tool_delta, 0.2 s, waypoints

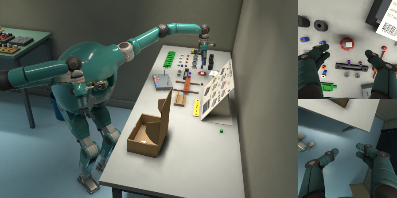R -262 746 1044, 22 93 -28, 9 -31 -95, 44, tips 0 -31 145, 12 30 147, -12 30 147. L 440 830 1877, 13 99 -4, -12 -2 -99, 90, tips 0 54 146, 12 -53 147, -12 -53 147. Base. Camera 943, 2 53 85, 100 -3 0

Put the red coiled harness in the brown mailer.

R500500500500500500499t500500500i500500500m500500500 L498500525501496500501t500500500i500499500m500500500 B500500500
